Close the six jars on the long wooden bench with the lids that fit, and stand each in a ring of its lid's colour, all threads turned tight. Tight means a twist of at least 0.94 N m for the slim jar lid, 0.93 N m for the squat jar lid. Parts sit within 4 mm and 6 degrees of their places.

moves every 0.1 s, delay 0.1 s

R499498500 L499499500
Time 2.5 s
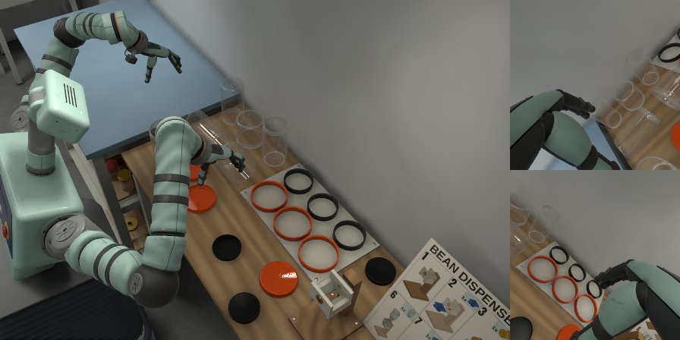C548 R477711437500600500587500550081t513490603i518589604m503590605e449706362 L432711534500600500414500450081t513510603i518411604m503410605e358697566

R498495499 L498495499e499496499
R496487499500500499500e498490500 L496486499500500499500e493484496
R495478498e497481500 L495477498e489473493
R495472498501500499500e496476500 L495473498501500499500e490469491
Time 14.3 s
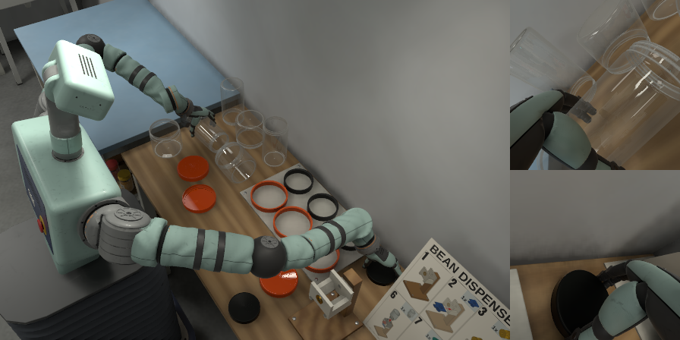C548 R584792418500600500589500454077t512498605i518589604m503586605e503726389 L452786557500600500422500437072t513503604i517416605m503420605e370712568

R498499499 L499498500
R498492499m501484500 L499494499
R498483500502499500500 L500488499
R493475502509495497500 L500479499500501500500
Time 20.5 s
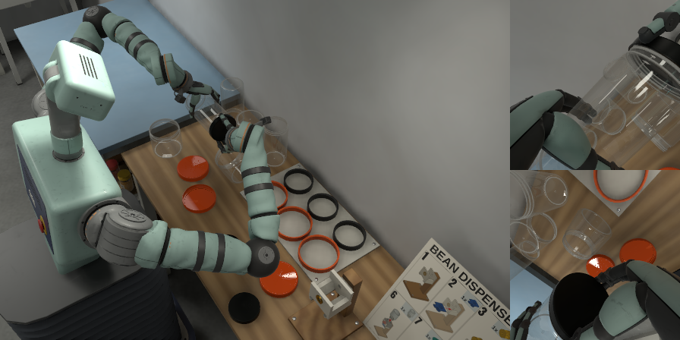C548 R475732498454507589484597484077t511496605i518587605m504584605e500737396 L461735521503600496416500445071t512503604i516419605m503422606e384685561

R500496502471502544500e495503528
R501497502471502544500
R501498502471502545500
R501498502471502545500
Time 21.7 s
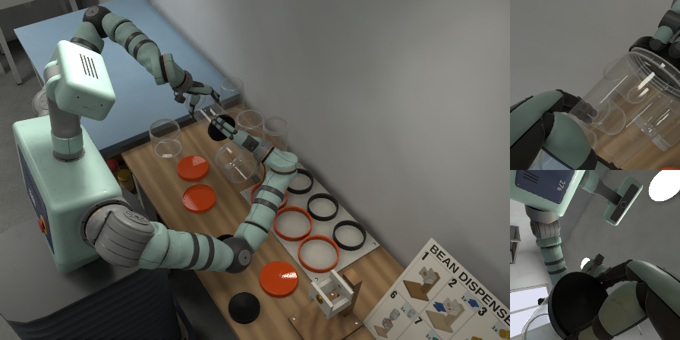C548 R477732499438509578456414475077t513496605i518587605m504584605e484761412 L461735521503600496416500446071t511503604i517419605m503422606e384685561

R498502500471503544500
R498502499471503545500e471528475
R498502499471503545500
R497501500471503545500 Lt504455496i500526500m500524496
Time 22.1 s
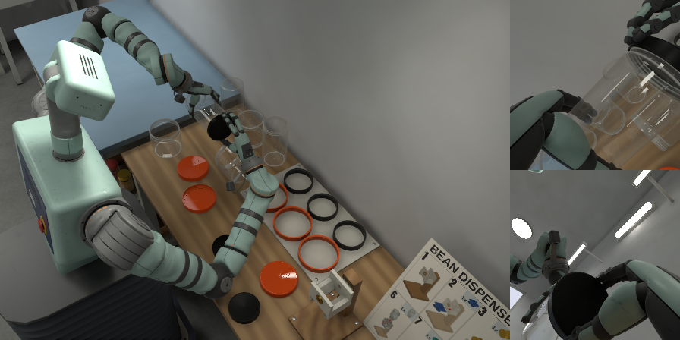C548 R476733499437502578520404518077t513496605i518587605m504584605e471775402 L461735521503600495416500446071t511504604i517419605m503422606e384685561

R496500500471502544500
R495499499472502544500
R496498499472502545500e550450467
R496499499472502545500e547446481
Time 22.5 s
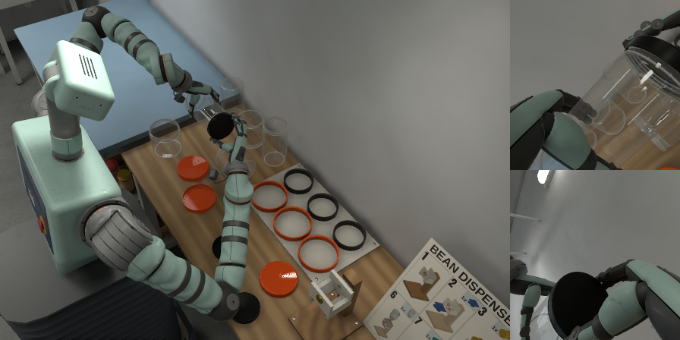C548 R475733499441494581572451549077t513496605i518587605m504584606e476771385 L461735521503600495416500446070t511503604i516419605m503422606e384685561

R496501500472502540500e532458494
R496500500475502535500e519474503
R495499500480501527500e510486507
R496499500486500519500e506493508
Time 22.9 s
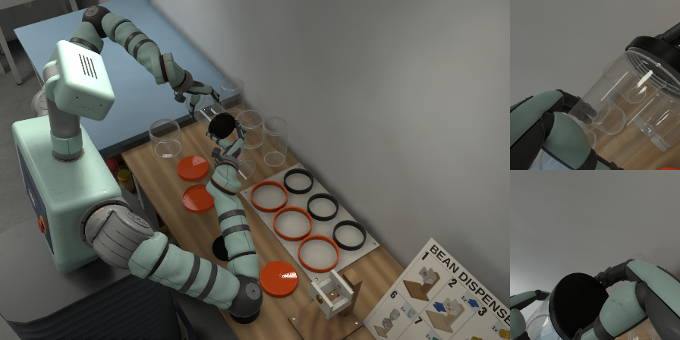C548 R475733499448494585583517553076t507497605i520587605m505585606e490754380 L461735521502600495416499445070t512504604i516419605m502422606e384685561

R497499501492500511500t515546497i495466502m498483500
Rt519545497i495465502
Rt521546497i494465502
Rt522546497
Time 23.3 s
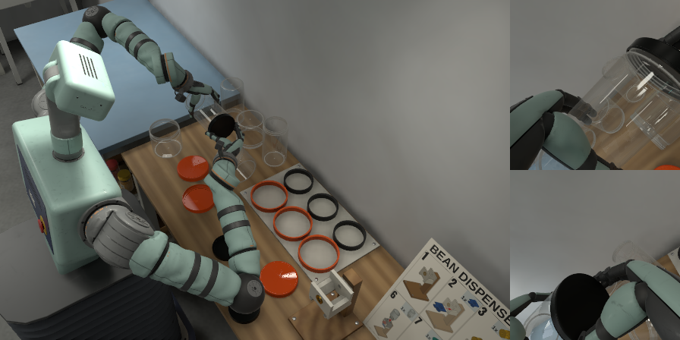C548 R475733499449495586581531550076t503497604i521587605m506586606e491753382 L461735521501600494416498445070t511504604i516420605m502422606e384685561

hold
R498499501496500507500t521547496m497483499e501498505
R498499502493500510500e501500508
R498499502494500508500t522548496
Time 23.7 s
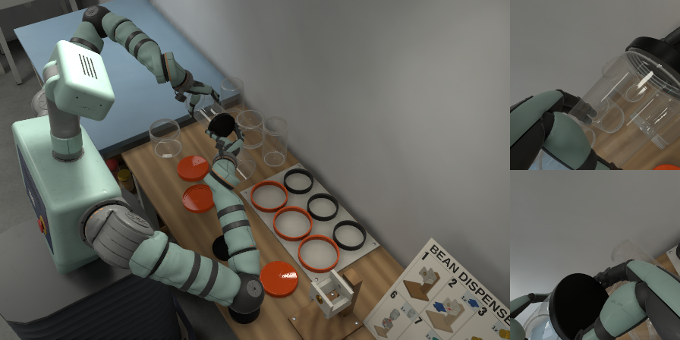C548 R475733499449495586580535549077t507496604i520586605m505585606e491754382 L461735521501600494416497445070t511504604i516420605m502422606e384685561

hold
Rt523548495i494466501m498485499
hold
R497500501498499503500
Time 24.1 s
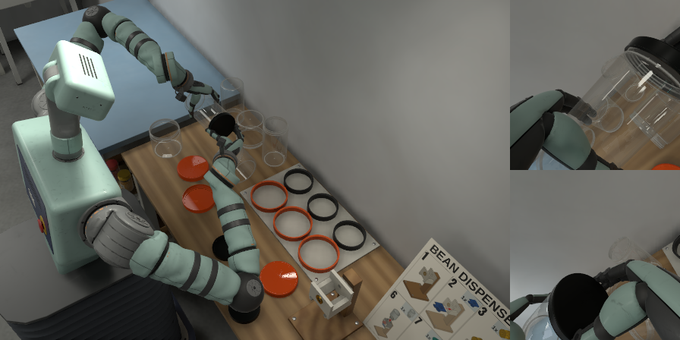C548 R475733499449495586579537549077t510495605i519586605m504584606e491754383 L461735521500600493416496445070t511504604i516420605m502422607e384685561

R499500501501499499500
R501499500504499494500t521549495m499486500
R500499500506499491500
R500500500506499491500
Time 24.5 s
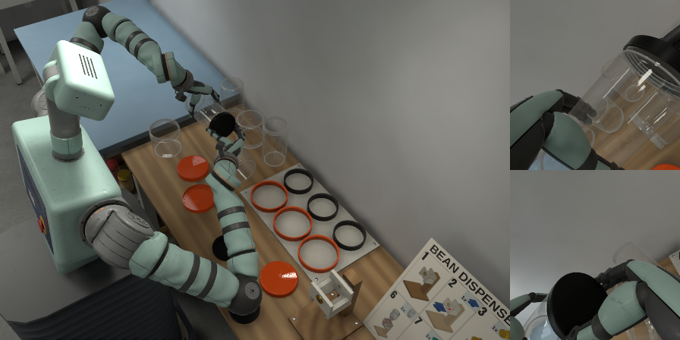C548 R475733499448495585582526551077t517495605i517586605m502583606e490755382 L461735521500600493416497445071t513504604i516420605m502422607e384685561

R499499500503500496500t510549495i497467502m500488500
Rt506548495
Rt503548496m501488500
Rt502547496i499466502m502488500
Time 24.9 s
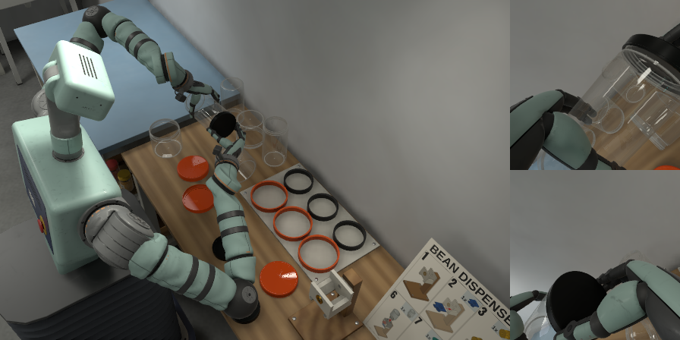C548 R475733498448495585583517553076t522496605i515587605m501583606e488758381 L461735521501600494416498445070t514504604i516419605m502422607e384685561

R499498500497499501500 L500500498501501497500
R502494500491499497500t501547496i500466502 L503503497494500493500t500455496i501526501
R506488499484500492500 L507507495486500488500
R508483500476500486500t501547496m503487500 L511511493479500483500
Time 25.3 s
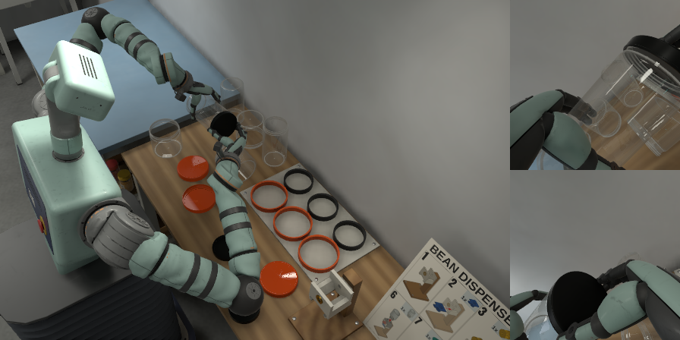C548 R477732498447504585584517552076t519496605i515587605m501583606e491754381 L462736520507599486417499445071t512504604i516419605m502422607e383686562

R509480501471499482500 L514514491474500480500
R509479503467500480500t500547496i500466502 L518515487470500477500
R509479504465500478500 L521515483467500475500
R507480506464500477500t499547496 L523514480466500475500
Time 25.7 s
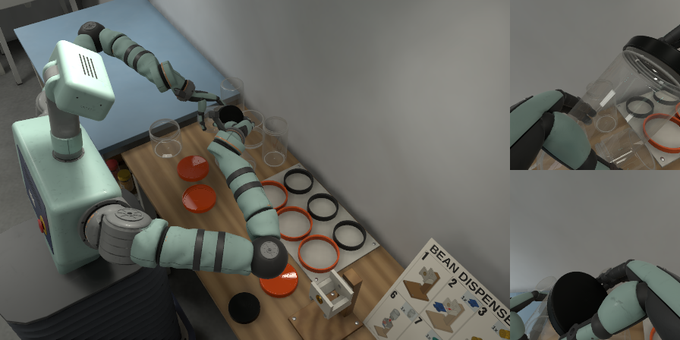C548 R482726498455553572588513545076t517496605i516587605m502583606e503722386 L471743515535578449417500444071t511504604i516419605m502422607e375701567

R505482509464500477500 L523512478466500475500
R504486510466499478500 L523508478468500476500
R503490509469499479500 L521505480471500478500
R502493508474500482500t499547496i500466502m503486500 L518502482476499482500t500455496i502527501
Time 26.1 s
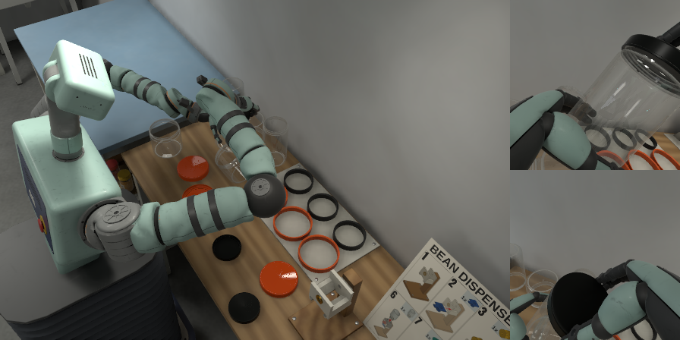C548 R485720501480592534591505541076t515496605i516587605m502584606e502693405 L482746507554529421417500444071t512504604i516419605m502422607e374733564

R501496506480500486500 L514501485481499486500
R501498502489500492500 L508499490489499492500
R500498499 L502498495
Rt498547496
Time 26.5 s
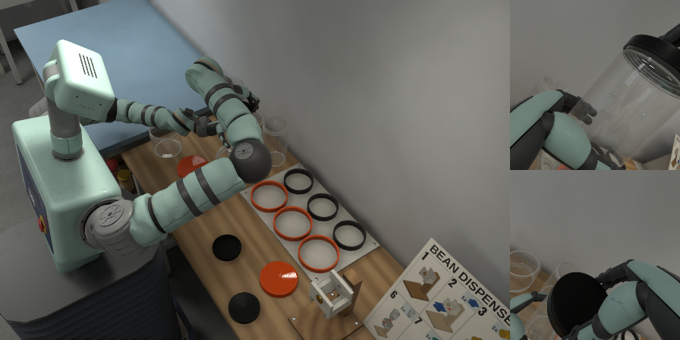C548 R486719503496599511591499541076t515496605i517587605m503584606e495682418 L487747502558500418418499442071t512504604i517419605m503422607e376758552

hold
Lt499466500i501520502m501518498
Lt499489501i500507501m500506500
Lt500501500i500500501m500499500
R500499499 L499498498501501499500t500501500i500500501m500499500
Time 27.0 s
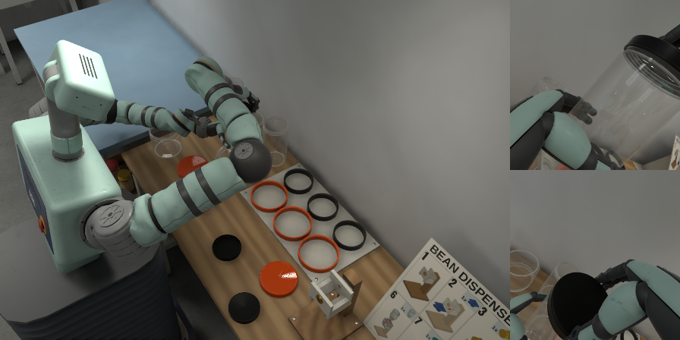C548 R486719503496599511591499541076t513496605i517587605m503584606e495682418 L487747502558500419419499442073t512504604i517417605m503421607e376759551

Lt500500501i500500501m500499500
Lt500500501i500503501m500499500
Lt500501500i501501501m500495500
Lt500504498i502496498m501487497
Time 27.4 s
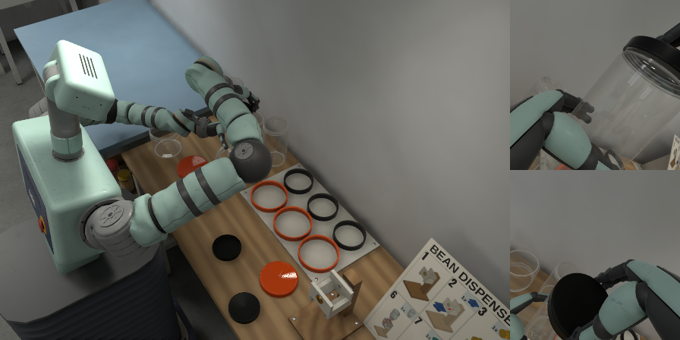C548 R486719503496599511591500541076t511496605i518587605m503584606e495682418 L487747502558500418418500442081t513512603i516410604m502418607e376759551

Lt500510494i502489493m501483493
Lt502515490i502482487m501482489
Lt499513491i501483487m500487491
Lt499506495i500493493m500492494
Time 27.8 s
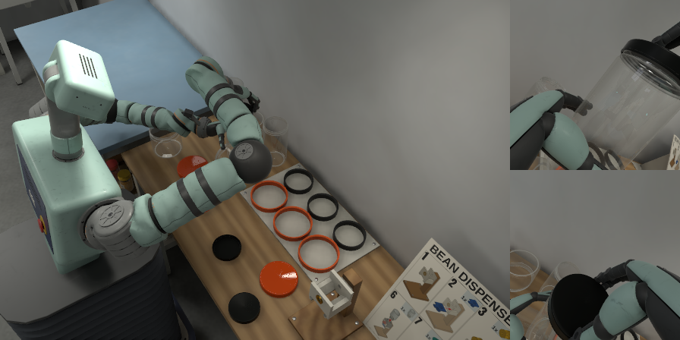C548 R487720503496599511591499541076t510497605i518587605m504584606e495682418 L487746502557500418418500443081t513522598i518401600m503402601e376759551

Lm500496497
Rt504546496
L499499500
L496499504
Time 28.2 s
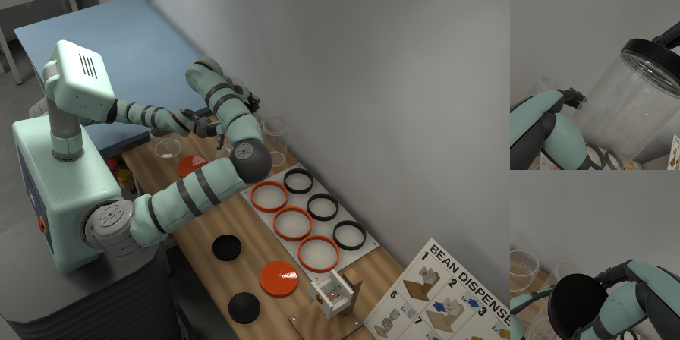C548 R486720503496599511591499541076t510497605i518587605m504584606e495682418 L487746502557500418418500443081t512528593i518394592m503393594e376759551

L492498511
Rt505546496 L485498521501499501500
R499497499 L480498528504499503500
R499493499499503500500 L486499522510498508500e488458525
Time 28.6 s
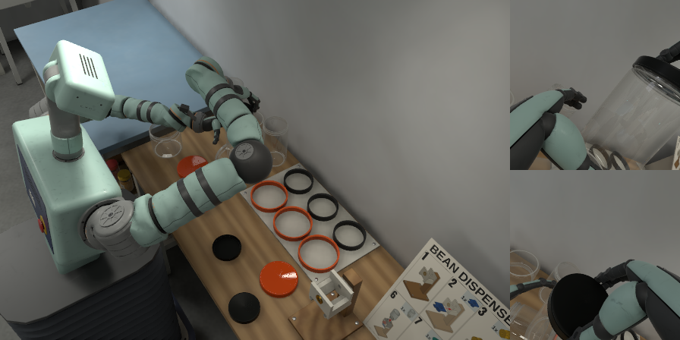C548 R487720503496599511591499541076t511497605i518587605m504584606e495682418 L482747509558502419419500442081t512528593i518394592m503393594e371756554

R503489496499507501500 L496501513516497514500e503448525
R520494484499511502500 L502503503519497516500e515448519
R538502471499514502500 L506505496521498516500
R547507464500514501500 L506505494521499516500
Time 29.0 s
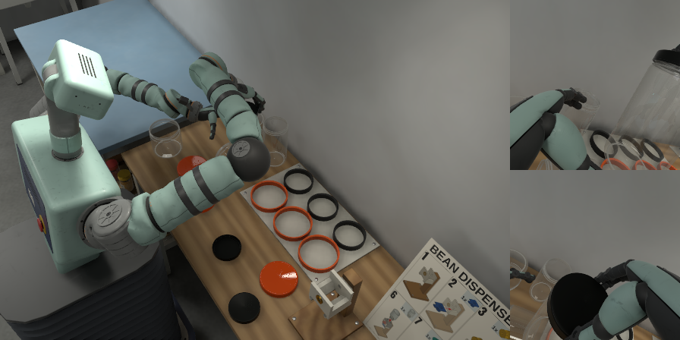C548 R492718499495599510596502529076t512497605i518587605m504584606e494679417 L481749515558533425421499438081t512528593i518394592m503393594e370736564

R548509463500512500500 L504505494522500516500
R547509464499510500500 L501504496522501516500
R546509465499510500500 L499503498522501516500
R547510465500510500500 L497502499522502515500
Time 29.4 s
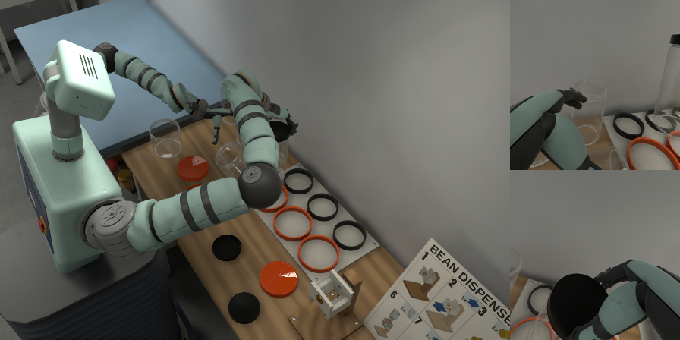C548 R514722483496599510599503512076t512497605i518587605m504584606e499682403 L482753514546567442422500438081t512528593i518394592m503393594e381719566

R547510465500510500500 L496501500522502515500
R547509464499510499500 L496500502522502515500e525472491
R547509464499510499500 L495500502521503515500
R547510465500510499500 L495503502519503513500
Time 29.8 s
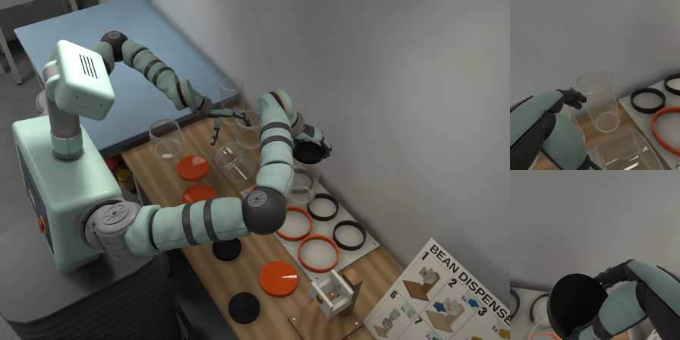C548 R536727468497599510600503496076t512497605i518587605m504584606e501688391 L480755515526591467419502441081t512528593i518394592m503393594e391707563

R546510466500510499500 L496507501515503510500
R546511466499511498500 L498509500508502506500
R544513468499513497500 L500509498
R532519476500514497500t504546496i497466502 L499506498501500500500
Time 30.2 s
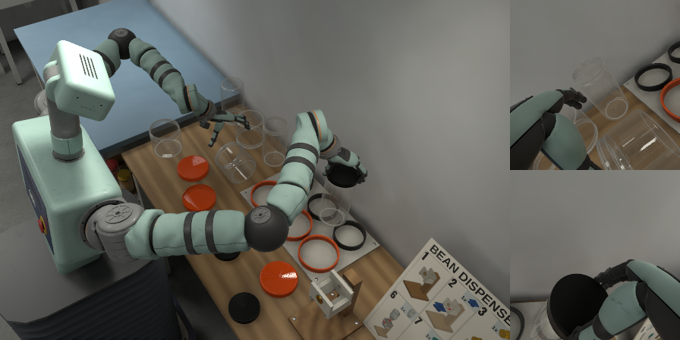C548 R557733452500600509598502480076t512497605i518587605m504584606e502693385 L479759516513598483417502444081t512528593i518394592m503393594e398702560

R519524485500514497500
R509521493500509498500
R501515498 L499498500
R498507500
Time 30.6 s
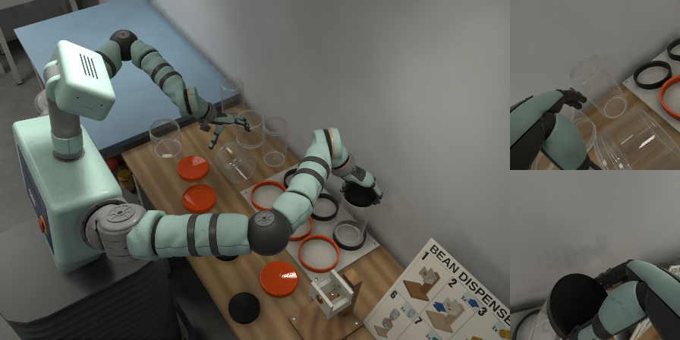C548 R565743446504599509593500464076t514497605i517587605m503584606e503698385 L479760516513598484417502444081t512528593i518394592m503393594e399703559

hold
hold
hold
Rt501546496
hold
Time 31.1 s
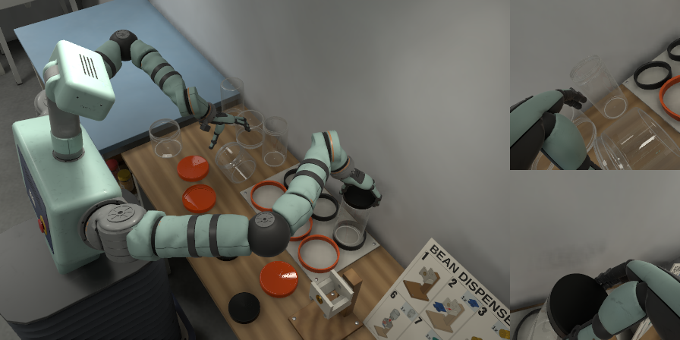C548 R565744446504599509593499464076t514497605i517587605m503584606e503699385 L479760516513598484417502444081t512528593i518394592m503393594e399703559

R498497501
hold
hold
hold
Rt500546496i499466502
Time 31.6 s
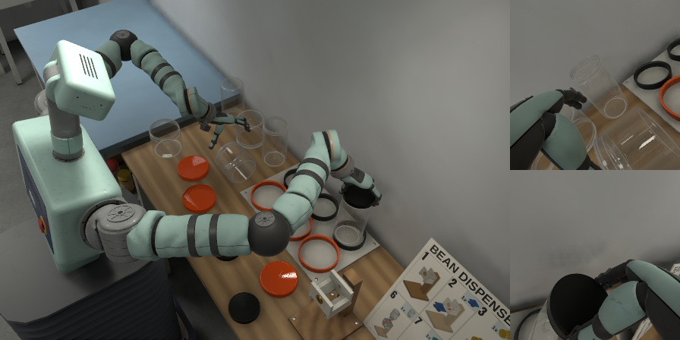C548 R565744447504599509593499464076t514497605i517587605m503584606e503699385 L479760516513598484417502444081t512528593i518394592m503393594e399703559

R498499499501500499500
R497500498503500497500
R497501497504500497500
R498501497504500497500
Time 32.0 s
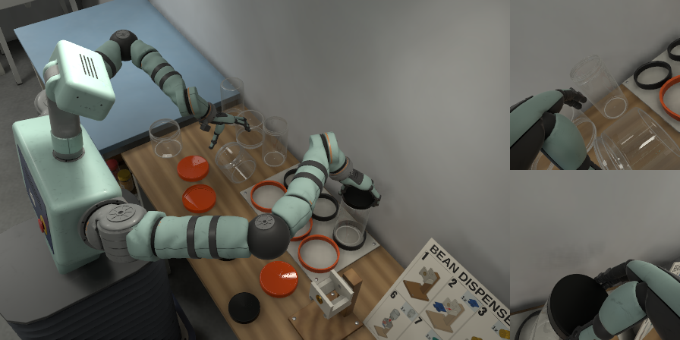C548 R565745446507599512593498464076t512497605i518587605m503584606e503699384 L479760516513598484417502444081t512528593i518394592m503393594e399703559

R498501497505500497500
R497502498505500497500
R498503498504500497500
R499505499
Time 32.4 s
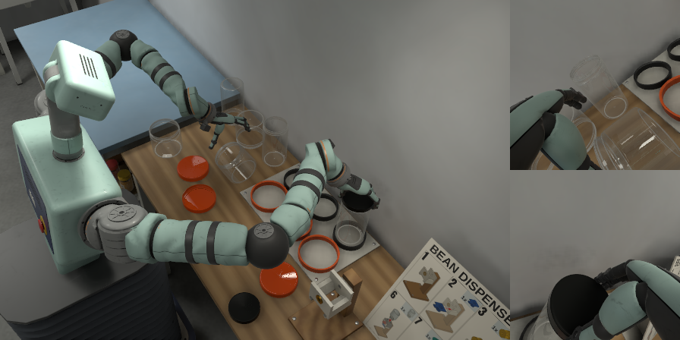C548 R565746446511598519593496464076t512497605i518587605m503584606e502700379 L479760516513598484417502444081t512528593i518394592m503393594e399703559

R499507499
R498507500
R498506500
R499505500
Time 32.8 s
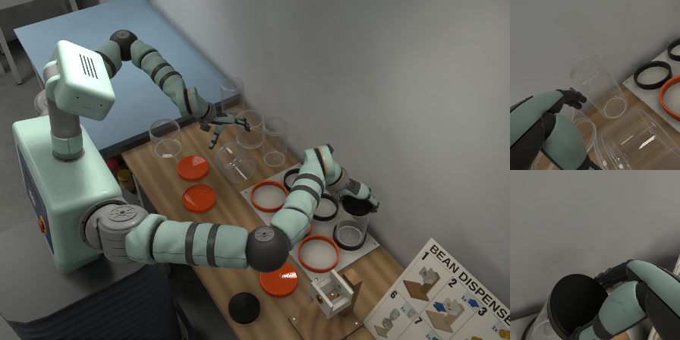C548 R565750445512597520593496464076t512497605i518587605m503584606e502702378 L479760516513598484417502444081t512528593i518394592m503393594e399703559

R499504500
hold
hold
hold
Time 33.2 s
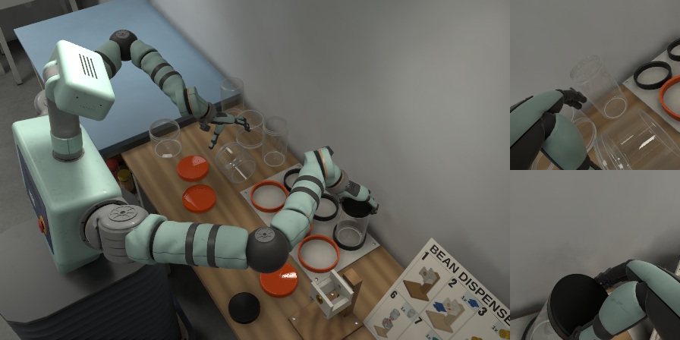C548 R565751445512597520593496464076t512497605i518587605m503585606e502702378 L479760516513598484417502444081t512528593i518394592m503393594e399703559

Rt502535500i498474503m501488500
Rt500512502i499491502m500496500
Rt500499500i500501500m500501500
Rm500502500
Rt500501500i500502499m500502500
Rt500499500i500502499m500502500
Rt500495498i500506497m500506498
Rt499487493i500514491m500512494
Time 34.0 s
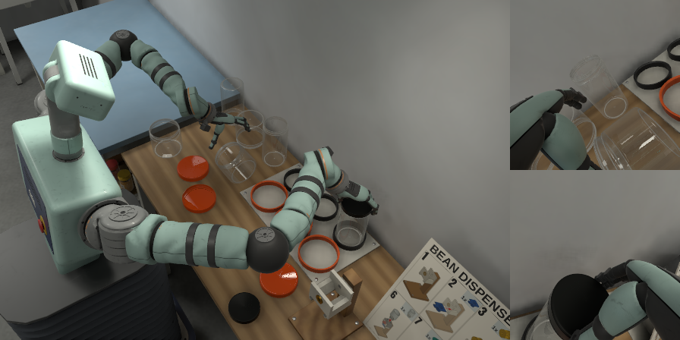C548 R565752445512597520593496464081t512493604i518589604m503588606e502703378 L479760516513598484417502444081t512528593i518394592m503393594e399703559

Rt502481490i499519486m500516491
Rt499483490m500514491
Rt500490493i500507494m501510493
Rt500496496
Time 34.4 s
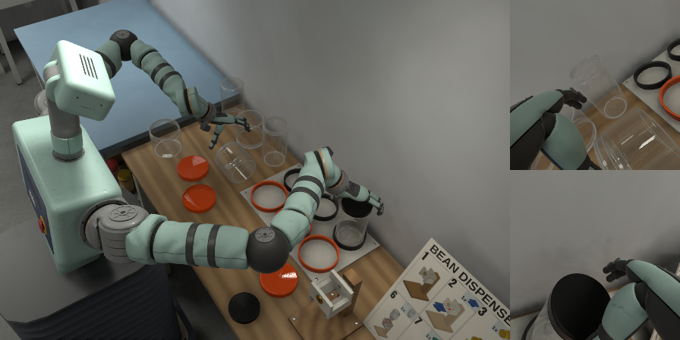C548 R565752445512597520593496464081t512474595i517607592m503604596e502703378 L479760516513598484417502444081t512528593i518394592m503393594e399703559

R498496500i500500501m500502498
R498489500
R498480499499498500500
R495473497497490501500
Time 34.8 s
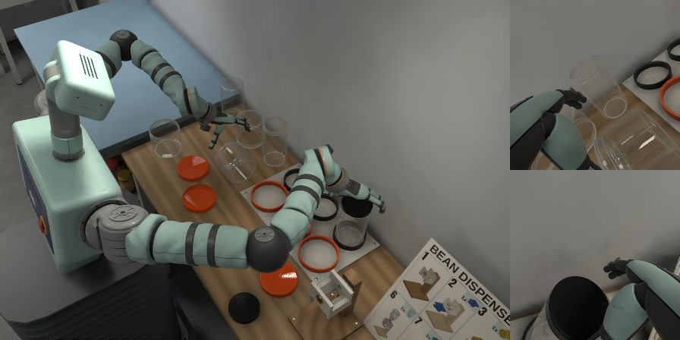C548 R565749445512597520593496465081t513472592i518607592m503607594e502702378 L479760516513598484417502444081t512528593i518394592m503393594e399703559

R489469494496481503500
R473475483494474505500
R458485473493469504500
R450497468494469503500
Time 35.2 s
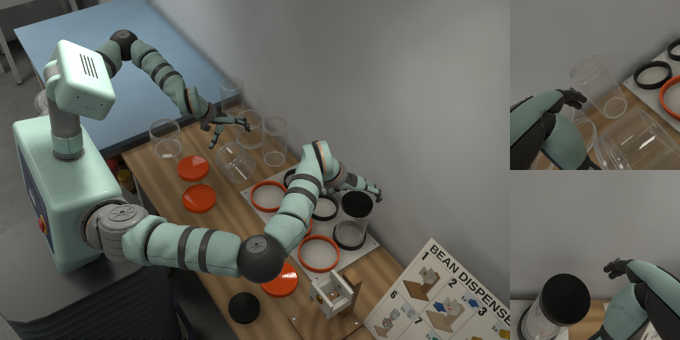C548 R554738438501599513600499502081t513472592i518607592m503607594e496696364 L479760516513598484417502444081t512528593i518394592m503393594e399703559

R448509468494472503500
R451523471495474502500
R456534474496476502500
R460542476496479502500
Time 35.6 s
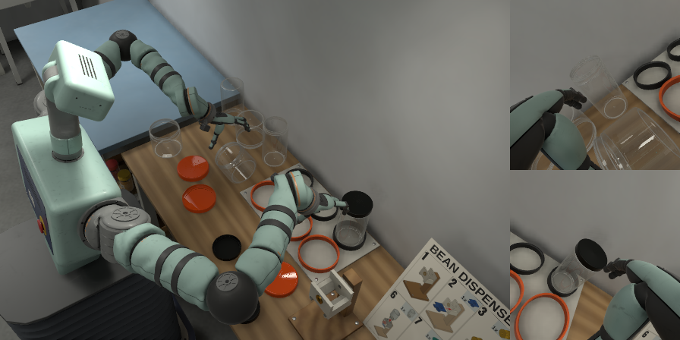C548 R535745426496600505593502537081t513472592i518607592m503607594e487694348 L479760516513598484417502444081t512528593i518394592m503393594e399703559

R463546477497480501500
R464548478498479499500
R467547480499478498500
R476539486500477497500
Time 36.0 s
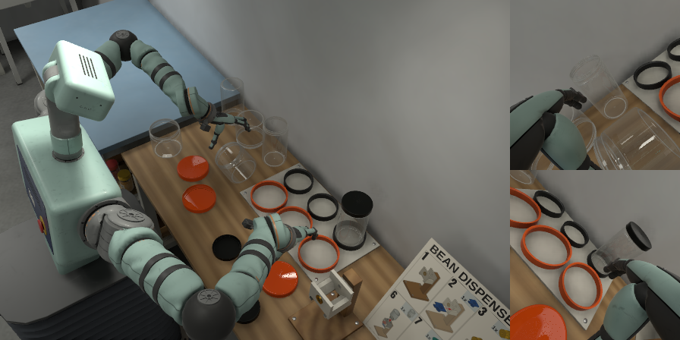C548 R519766416497600500576503565081t513472592i518607592m503607594e477692339 L479760516513598484417502444081t512528593i518394592m503393594e399703559

R486530492501479497500
R493521497501488498500
R497514500
R498507500
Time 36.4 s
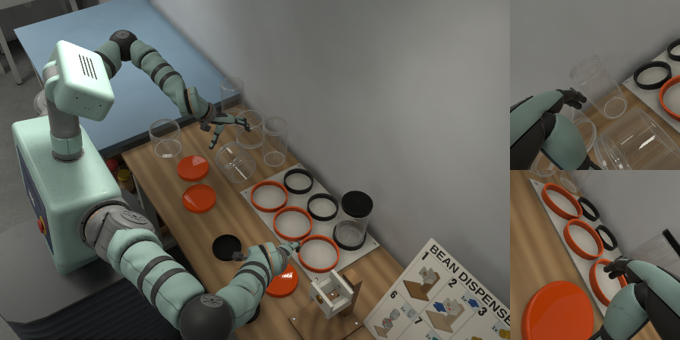C548 R514779413500600500558499581081t513472592i518607592m503607594e476694337 L479760516513598484417502444081t512528593i518394592m503393594e399703559

hold
hold
hold
R499502501 L499504500
R500507501 L500512498
